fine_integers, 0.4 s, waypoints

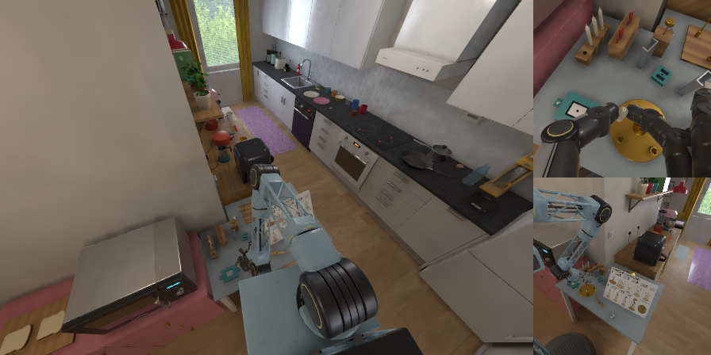R 443 229 175, 58 31 -75, 51 -86 4, 6, tips 0 -15 175, 30 102 174, 0 14 177, -30 102 174. Base. Camera 17 183 1337, 66 -17 -73, -25 -97 0
44264,22899,17540,-27051,-7629,-10289,597,0,-1519,17547,3035,10199,17397,0,1409,17740,-3034,10199,17396,0,0,0

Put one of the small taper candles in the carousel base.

40212,20929,12271,-26773,-8170,-10249,0,0,-360,17069,3034,10789,16958,0,-287,17048,-3034,10790,16958,7,0,-1
